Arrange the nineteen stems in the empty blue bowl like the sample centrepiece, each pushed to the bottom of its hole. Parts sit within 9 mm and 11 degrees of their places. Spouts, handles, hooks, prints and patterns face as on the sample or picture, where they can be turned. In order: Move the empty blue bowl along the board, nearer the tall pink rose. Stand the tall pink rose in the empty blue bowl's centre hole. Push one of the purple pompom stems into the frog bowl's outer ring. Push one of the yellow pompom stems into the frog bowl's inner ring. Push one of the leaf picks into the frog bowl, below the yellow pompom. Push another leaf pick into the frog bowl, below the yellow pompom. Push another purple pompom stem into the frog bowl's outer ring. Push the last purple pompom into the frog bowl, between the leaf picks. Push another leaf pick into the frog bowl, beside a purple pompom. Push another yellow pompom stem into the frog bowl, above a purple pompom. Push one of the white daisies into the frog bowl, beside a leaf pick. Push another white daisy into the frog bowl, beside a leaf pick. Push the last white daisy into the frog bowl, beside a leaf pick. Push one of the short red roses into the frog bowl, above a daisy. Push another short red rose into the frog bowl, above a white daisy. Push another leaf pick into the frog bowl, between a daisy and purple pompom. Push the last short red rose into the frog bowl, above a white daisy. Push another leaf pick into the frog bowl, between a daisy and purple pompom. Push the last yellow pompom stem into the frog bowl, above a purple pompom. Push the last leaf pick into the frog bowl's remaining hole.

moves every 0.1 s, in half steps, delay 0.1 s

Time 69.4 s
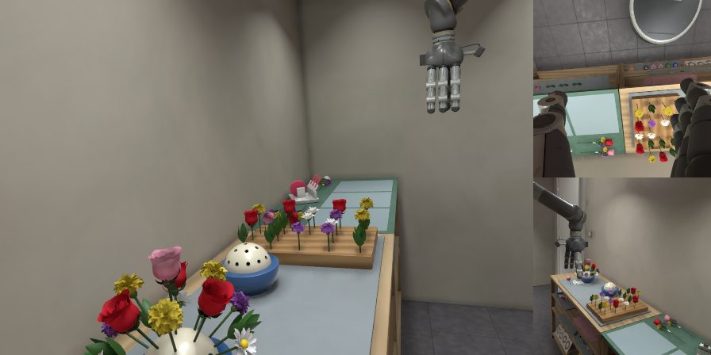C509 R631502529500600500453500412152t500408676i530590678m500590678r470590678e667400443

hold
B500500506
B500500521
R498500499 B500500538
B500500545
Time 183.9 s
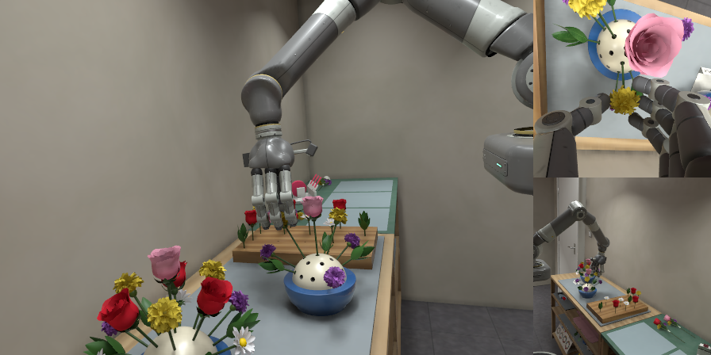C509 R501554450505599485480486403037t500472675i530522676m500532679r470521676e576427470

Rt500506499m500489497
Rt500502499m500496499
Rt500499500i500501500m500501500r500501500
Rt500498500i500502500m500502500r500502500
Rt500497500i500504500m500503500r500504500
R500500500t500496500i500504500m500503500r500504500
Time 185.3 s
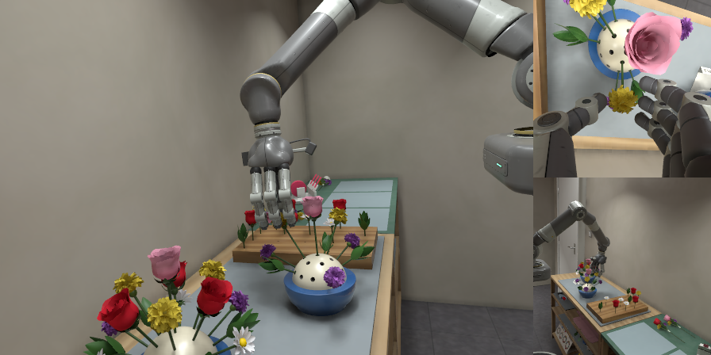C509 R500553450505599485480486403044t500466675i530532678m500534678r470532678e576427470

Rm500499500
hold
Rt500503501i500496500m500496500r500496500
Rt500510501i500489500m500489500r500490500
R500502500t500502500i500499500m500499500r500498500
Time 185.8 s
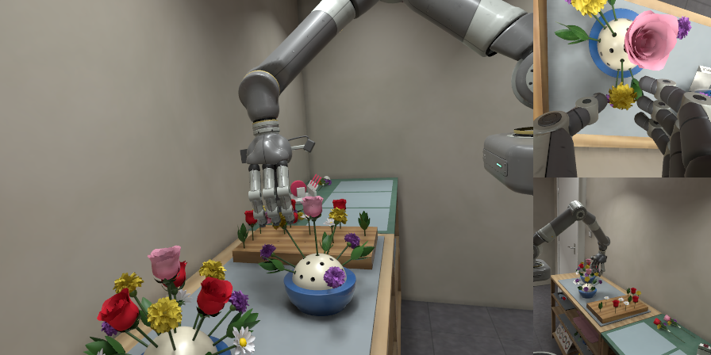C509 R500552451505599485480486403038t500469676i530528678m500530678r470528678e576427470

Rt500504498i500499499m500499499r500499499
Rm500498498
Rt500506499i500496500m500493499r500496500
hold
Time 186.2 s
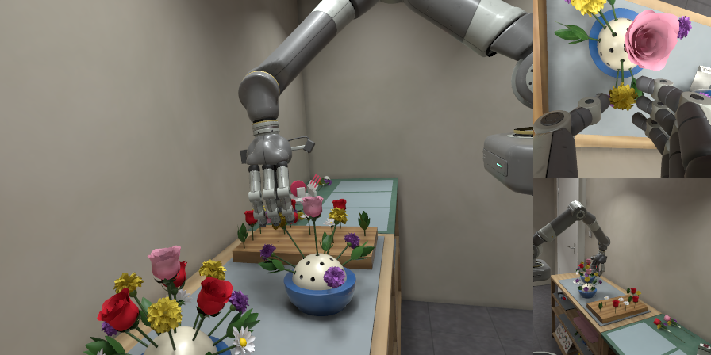C509 R499552451505599485479486403037t500470675i530527677m500531678r470527677e576427470

R503504499r500497500
R505510498i500499500
R508514497t500504499e500506509
R508514497
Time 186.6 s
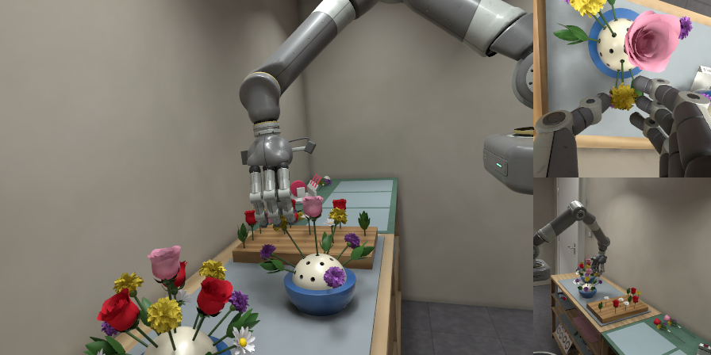C509 R500554450505599485479486403035t500471676i530524678m500530678r470524677e576427471

hold
hold
R503504497t500503500m500495499
R503500499t500501500m500498500
R497482501t500499500i500501500m500501500r500501500
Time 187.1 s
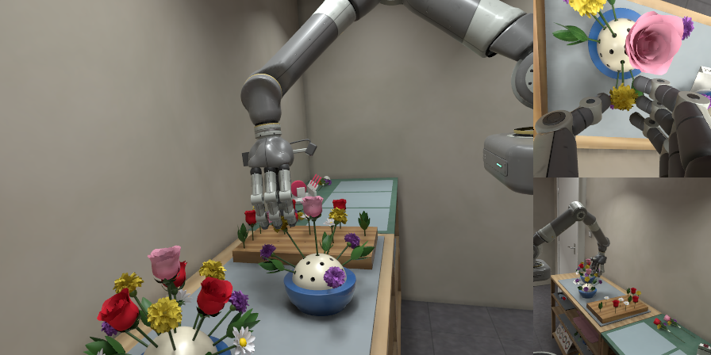C509 R500554450505599485479486403036t500471676i530524678m500530678r470523677e576427471

R493460506t500498500i500503500m500502500r500503500
R500434515504500502500t500495500i500508500m500505500r500508500
R516416524506500502500t500490500i500512500m500508500r500512500
R532402536507500503500m500505499
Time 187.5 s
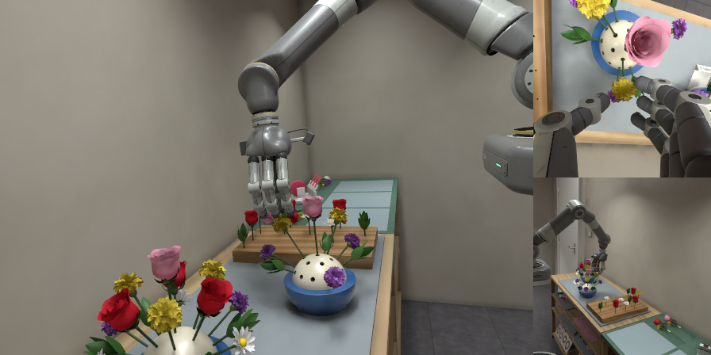C509 R500543453504599486479487403042t500468676i530529678m500534678r470528678e583421468

R544398545510500502500
R548402549508500501500
R545408548508500501500
R535430539r500501500
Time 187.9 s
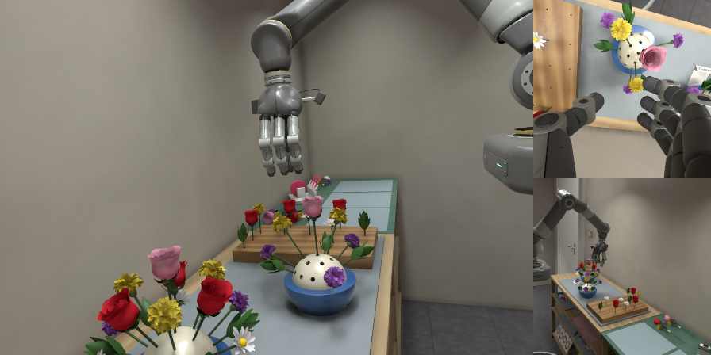C509 R508524462501600492480492402052t500461676i530537678m500537678r470536678e596411462

R522452525503500499500
R508476512
hold
hold
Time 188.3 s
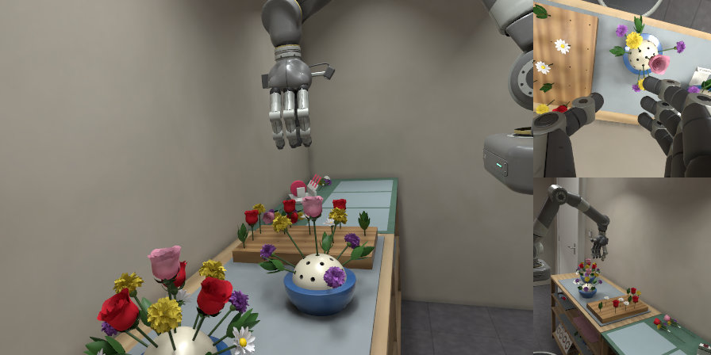C509 R514512468501600495480495402053t500461676i530537678m500537678r470537678e603406457

hold
Ri500501500r500501501
R502500501t500492503i500514503m500507503r500514503
Rt500476506i500541502m500525505r500536504
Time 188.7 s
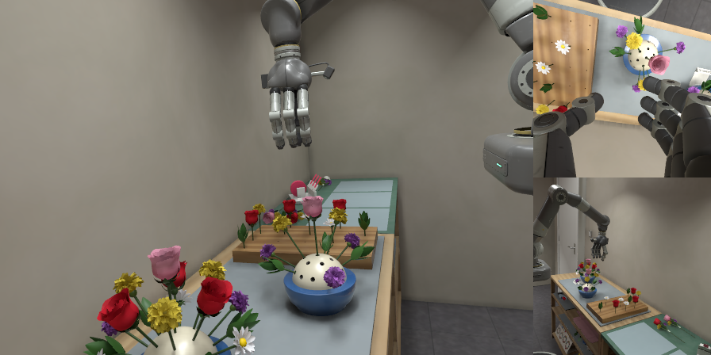C509 R514512468501600495480495402056t500460676i530540679m500539678r470540679e603406457

Rt500457503i500564493m500536503r500565491
Rt500455498i500571477m500543498r500564483
Rt500470496i500545479m500531496r500544481
Rt500484495i500523485m500517496r500521487
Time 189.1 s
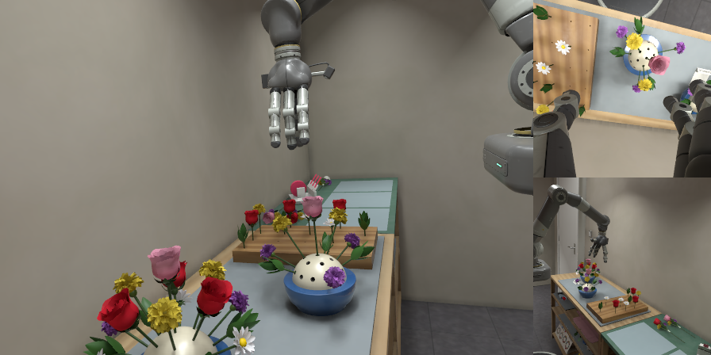C509 R514512468501600495480495402147t500415679i530616664m500585680r470611668e603406457

Rt500491496i500509492r500514489
Rt500495498i500505496
Rt500501499m500497500
R500496500502500501500t500511500m500488500
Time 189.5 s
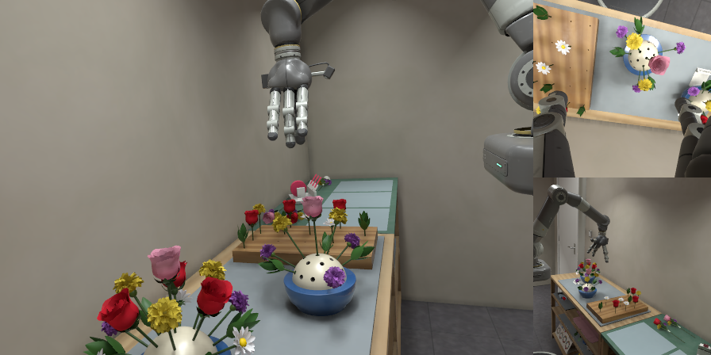C509 R514512468501600495480495402152t500408676i530625657m500590678r470624658e603406457

R501494503
R506496507t500510499m500490499
R510502511499500502500t500508499m500490499
R513508514500500504500t500507499m500489499
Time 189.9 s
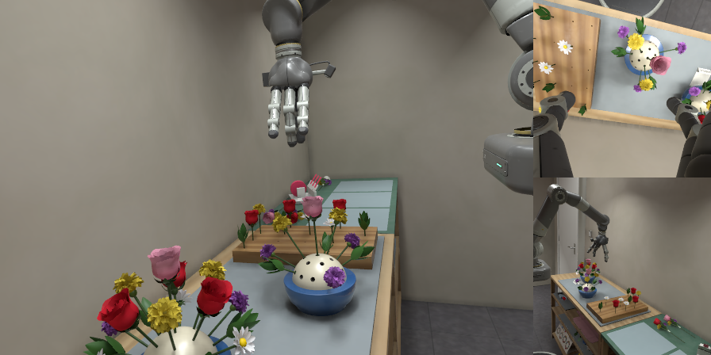C509 R515512469501600495480496402129t500422676i530625657m500574678r470625657e605405456

R514512517500500504500t500506500m500488500
R516516518499498506500t500507500m500487500
R515520520499498506500t500508500m500487501
R519524521501500507500t500508499m500488500
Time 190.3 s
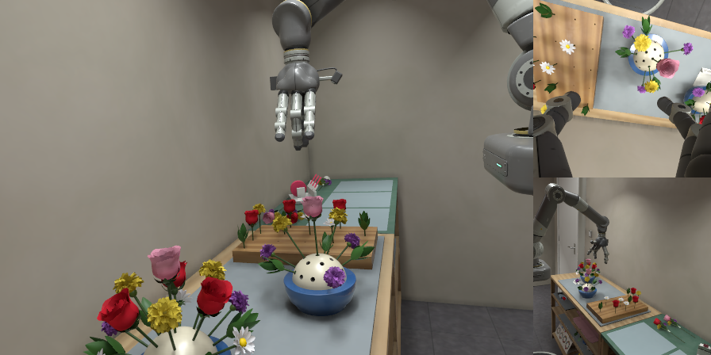C509 R518515473496600495481495402106t500429676i530625657m500559678r470625657e608404456

R521526522500500509500t500509500m500488500
R521528522500500509500t500509500m500488500
R521530522500500509500t500509500m500488500
R520530524500498509500t500510500m500488500
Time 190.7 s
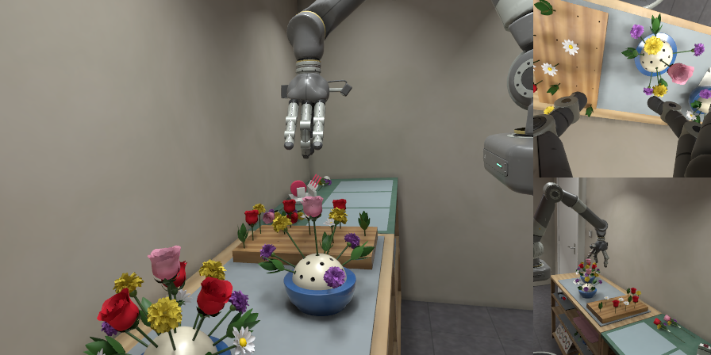C509 R522521477490599496481494402085t500438676i530625657m500546678r470625657e611403456

R518530523500498511500t500510500m500488500
R519530521500500511500t500510500m500488500
R521530522502500512500t500511500m500488500
R521530522502500512500t500512500m500494500
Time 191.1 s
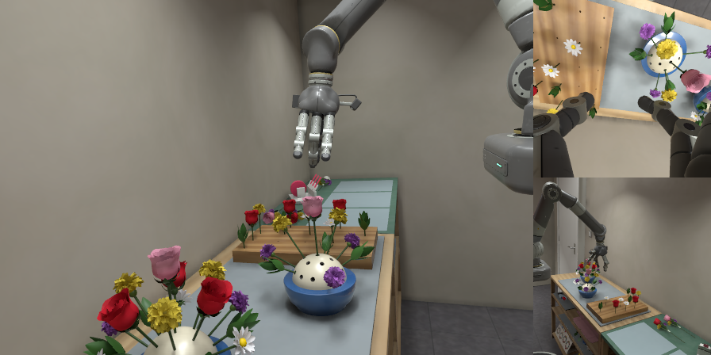C509 R527528483482598496483493402056t500450676i530625657m500530678r470625657e615403458

R519530521502498512500t500512500m500495500
R519532521502498512500t500512500m500496500
R519532521500500511500t500512500
R520532520500500511500t500513500e521510531
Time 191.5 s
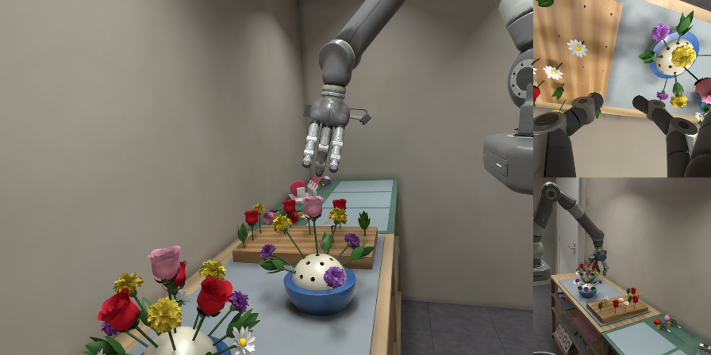C509 R531535488473596496484492402037t500464676i530625657m500524678r470625657e618404462

R519532521502500512500t500502499m500497499
R519532521502500512500t500504499i500498502m500492498r500497503
R520532520502498512500t500502500i500499500m500499500r500499500
R519532521502498512500t500506499i500499501m500495499r500498502
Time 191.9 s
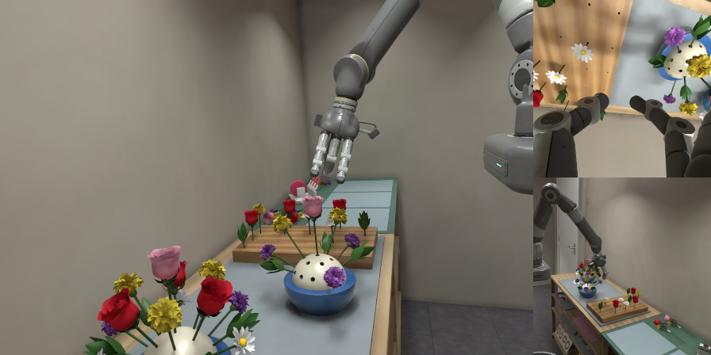C509 R535543492465594497486491401026t500470676i530623658m500519677r470624658e623407469

R519532521502500512500t500502500i500501498m500504501r500501499
R518532519500500511500t500502500i500503497m500500499r500503497
R518534519502500512500t500502501i500504496m500504501r500503497
R517534521502500512500i500503497m500503501r500503497
